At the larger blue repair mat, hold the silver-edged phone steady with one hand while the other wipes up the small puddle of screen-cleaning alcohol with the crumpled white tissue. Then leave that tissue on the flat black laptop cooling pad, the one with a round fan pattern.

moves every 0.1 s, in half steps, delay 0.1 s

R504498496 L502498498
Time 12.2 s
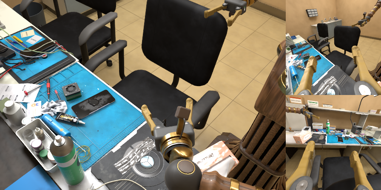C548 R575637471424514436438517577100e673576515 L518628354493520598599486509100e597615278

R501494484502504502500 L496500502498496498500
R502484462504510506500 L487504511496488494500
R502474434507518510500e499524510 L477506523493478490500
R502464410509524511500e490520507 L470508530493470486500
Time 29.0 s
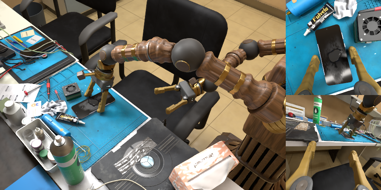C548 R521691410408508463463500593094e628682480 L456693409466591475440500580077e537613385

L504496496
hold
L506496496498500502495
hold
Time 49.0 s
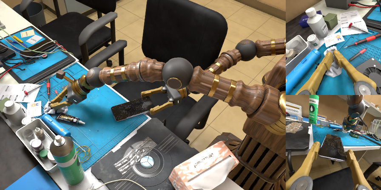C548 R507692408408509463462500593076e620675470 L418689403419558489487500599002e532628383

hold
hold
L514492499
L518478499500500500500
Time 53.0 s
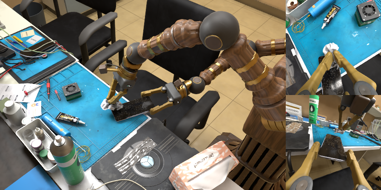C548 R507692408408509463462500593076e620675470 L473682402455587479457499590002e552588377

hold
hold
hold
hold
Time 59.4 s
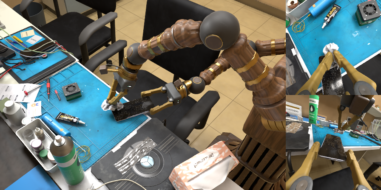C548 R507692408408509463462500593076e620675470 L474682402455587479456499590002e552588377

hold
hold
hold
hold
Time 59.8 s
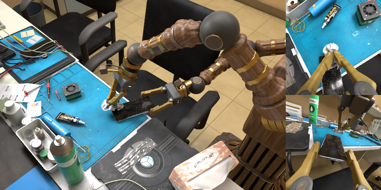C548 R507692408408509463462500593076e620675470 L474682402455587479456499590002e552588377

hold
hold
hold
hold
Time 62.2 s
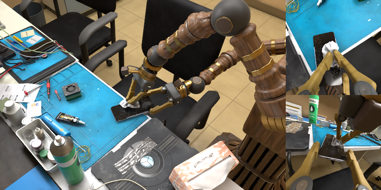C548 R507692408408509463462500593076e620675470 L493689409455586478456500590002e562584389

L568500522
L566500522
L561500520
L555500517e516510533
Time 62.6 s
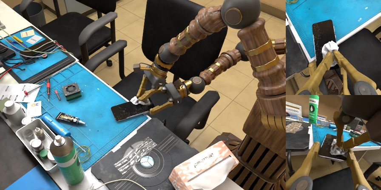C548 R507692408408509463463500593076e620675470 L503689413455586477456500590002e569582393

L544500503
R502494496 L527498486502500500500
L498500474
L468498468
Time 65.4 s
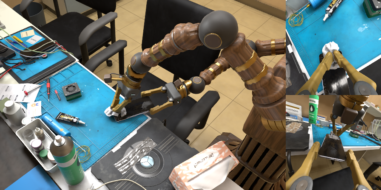C548 R507692408408509463462500593075e620675470 L477689399455587478456500590002e552589379

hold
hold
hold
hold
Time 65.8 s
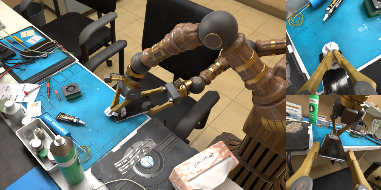C548 R507692408408509463462500593075e620675470 L477689399455587478456500590002e552589379

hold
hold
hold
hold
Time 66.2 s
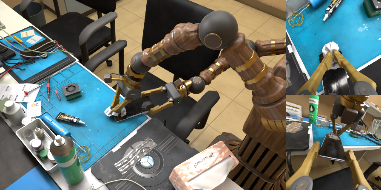C548 R507692408408509463462500593075e620675470 L477689399455587478456500590002e552589379

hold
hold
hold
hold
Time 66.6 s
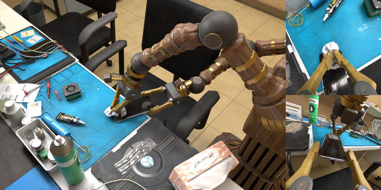C548 R507692408408509463462500593075e620675470 L477689399455587478456500590002e552589379

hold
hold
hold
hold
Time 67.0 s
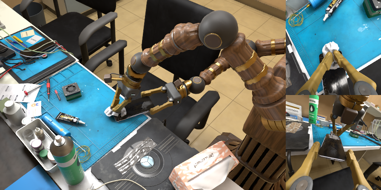C548 R507692408408509463462500593075e620675470 L477689399455587478456500590002e552589379

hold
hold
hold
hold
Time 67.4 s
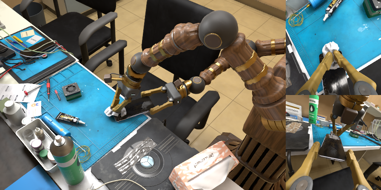C548 R507692408408509463462500593075e620675470 L477689399455587478456500590002e552589379

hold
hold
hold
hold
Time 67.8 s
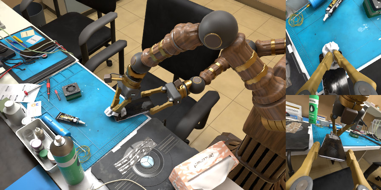C548 R507692408408509463462500593075e620675470 L477689399455587478456500590002e552589379

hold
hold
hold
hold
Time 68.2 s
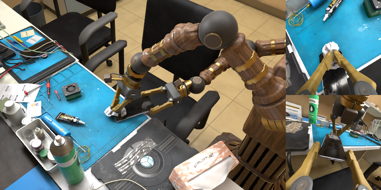C548 R507692408408509463462500593075e620675470 L477689399455587478456500590002e552589379

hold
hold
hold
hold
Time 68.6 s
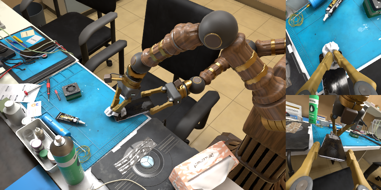C548 R507692408408509463462500593075e620675470 L477689399455587478456500590002e552589379

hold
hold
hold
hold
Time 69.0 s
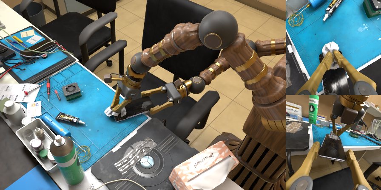C548 R507692408408509463462500593075e620675470 L477689399455587478456500590002e552589379

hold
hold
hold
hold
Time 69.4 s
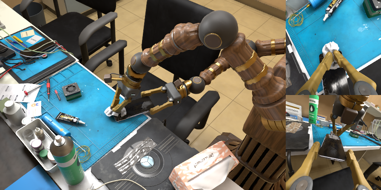C548 R507692408408509463462500593075e620675470 L477689399455587478456500590002e552589379

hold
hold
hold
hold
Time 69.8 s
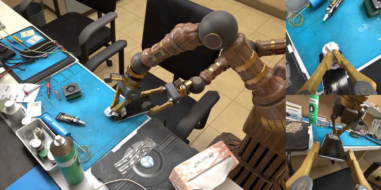C548 R507692408408509463462500593075e620675470 L477689399455587478456500590002e552589379

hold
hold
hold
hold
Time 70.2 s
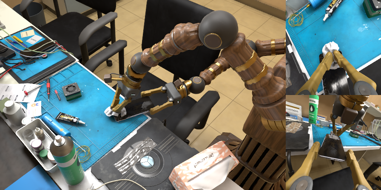C548 R507692408408509463462500593075e620675470 L477689399455587478456500590002e552589379

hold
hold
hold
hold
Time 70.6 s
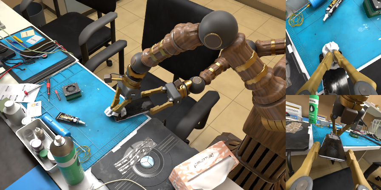C548 R507692408408509463462500593075e620675470 L477689399455587478456500590002e552589379

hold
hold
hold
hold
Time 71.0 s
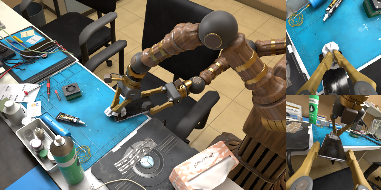C548 R507692408408509463462500593075e620675470 L477689399455587478456500590002e552589379

L510498495
L518498493
L534498500
L549498511
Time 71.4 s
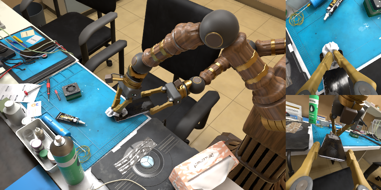C548 R507692408408509463462500593075e620675470 L479689398455587478456500590002e553588380

L562498522
L570498526
L574498527e527498550
L576498527
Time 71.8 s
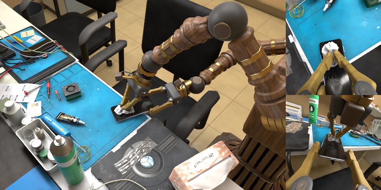C548 R507692408408509463462500593076e620675470 L489689402455586478456500590002e559584385

L576498527
L574500527
L568500526
L560500522
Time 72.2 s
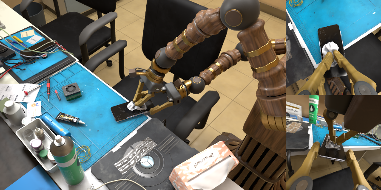C548 R507692408408509463462500593075e620675470 L500689407455586478456500590002e567581391

L543500515
L524500506
hold
hold
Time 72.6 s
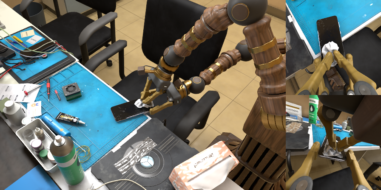C548 R507692408408509463462500593075e620675470 L505689409455586478456500590002e571580393

hold
hold
hold
hold
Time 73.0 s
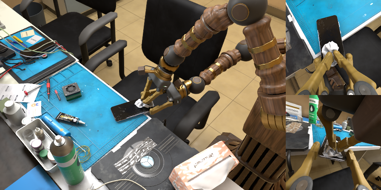C548 R507692408408509463462500593075e620675470 L505689409455587478456500590002e571580393

hold
hold
hold
hold
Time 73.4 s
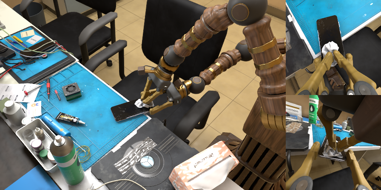C548 R507692408408509463462500593075e620675470 L505689409455587478456500590002e571580393

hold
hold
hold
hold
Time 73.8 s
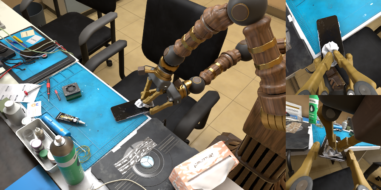C548 R507692408408509463462500593075e620675470 L505689409455587478456500590002e571580393

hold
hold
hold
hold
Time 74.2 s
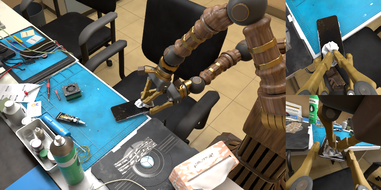C548 R507692408408509463462500593075e620675470 L505689409455587478456500590002e571580393

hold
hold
L502498498
L494498492
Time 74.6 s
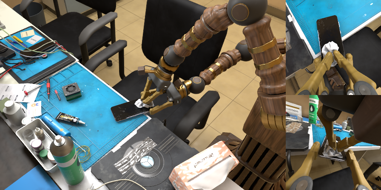C548 R507692408408509463462500593075e620675470 L505689409455587478456500590002e571580393

L485498489
L479498485
L479498485498500500500
L485498489
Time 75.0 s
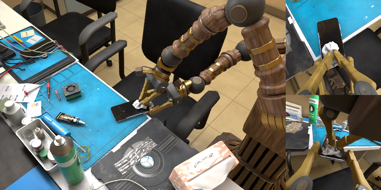C548 R507692408408509463462500593075e620675470 L502689407455587478456500590002e569581391

hold
L498498496500500500500
hold
hold
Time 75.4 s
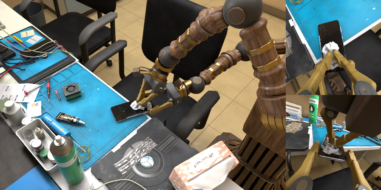C548 R507692408408509463462500593075e620675470 L501689407455587477456501590002e567581390

hold
hold
hold
hold
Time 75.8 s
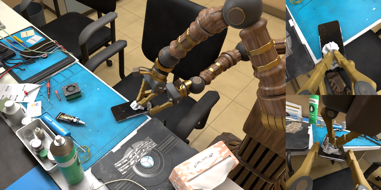C548 R507692408408509463462500593075e620675470 L501689407455587477456501590002e567581390

hold
hold
hold
hold
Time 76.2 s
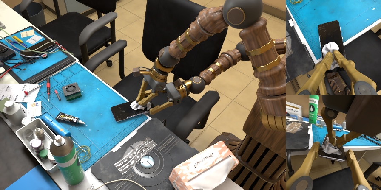C548 R507692408408509463462500593075e620675470 L501689407455587477456501590002e567581390

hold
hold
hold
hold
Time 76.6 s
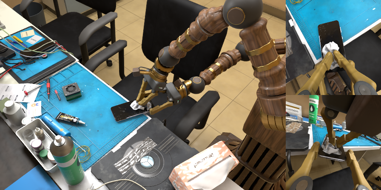C548 R507692408408509463462500593075e620675470 L501689407455587477456501590002e567581390

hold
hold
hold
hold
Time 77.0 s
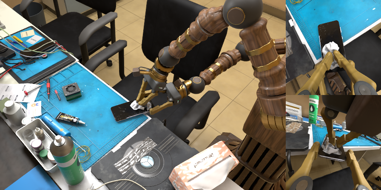C548 R507692408408509463462500593075e620675470 L501689407455587477456501590002e567581390

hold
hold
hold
L500500498
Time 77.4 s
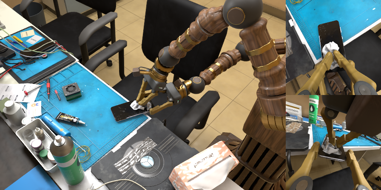C548 R507692408408509463462500593075e620675470 L501689407455587477456501590002e567581390

L498500498
L492500497
L488498493
L477498489
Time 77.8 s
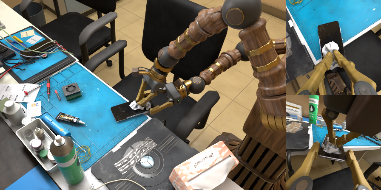C548 R507692408408509463462500593075e620675470 L500689406455587477456501590002e566582390

L467498484
L459498481
L455498479
L454500477
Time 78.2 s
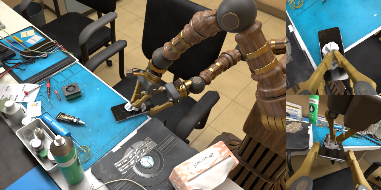C548 R507692408408509463462500593075e620675470 L493689404455587478456501590002e562583387

L454500477
L452498477
L455498479
L453498479
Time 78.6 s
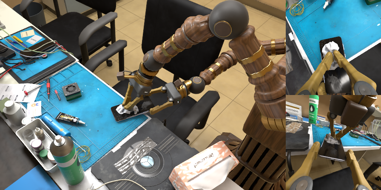C548 R507692408408509463462500593075e620675470 L486689401456587477456501590002e557585383

L455498479
L457498479
L461498480
L471498480
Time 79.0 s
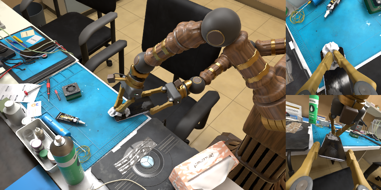C548 R507692408408509463462500593075e620675470 L478689398456587478456501590002e552588379

L479498481
L485498481
L483498481
L479498479
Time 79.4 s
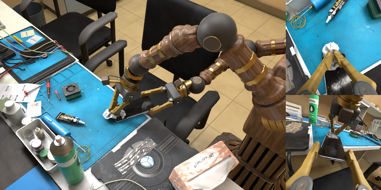C548 R507692408408509463462500593075e620675470 L475689395455587478456501590002e550589377

L475498480
L471498482
L469498484
L471498486
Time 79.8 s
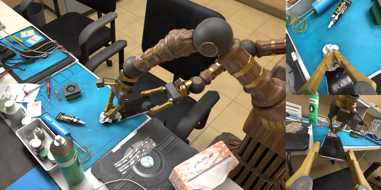C548 R507692408408509463462500593075e620675470 L470689393455587478456501590002e547591374

L475498488
L483498489
hold
hold
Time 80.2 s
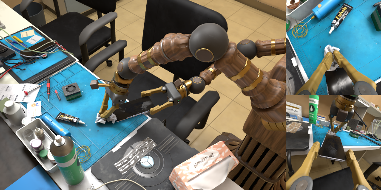C548 R507692408408509463462500593075e620675470 L466689391455587477456501590002e545593372

hold
hold
hold
hold
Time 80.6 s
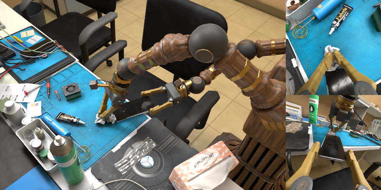C548 R507692408408509463462500593075e620675470 L466689391455587477456501590002e545593372

hold
L504478500
L504456500
L506430498e506494494
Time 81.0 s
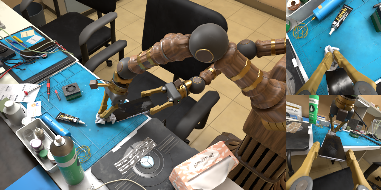C548 R507692408408509463462500593075e620675470 L466687391455587478456500590002e546592371

L511414487500500498500e511484485
L534416464502500496500
L558430436504498494500
L581456413505496492500
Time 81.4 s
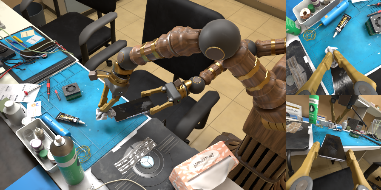C548 R507692408408509462462500593075e620675470 L470675387457587478456500590002e552585364

L592478398505496490500
L598498394505496488500
L599508390505496488500
L599518394505496488500e536486442
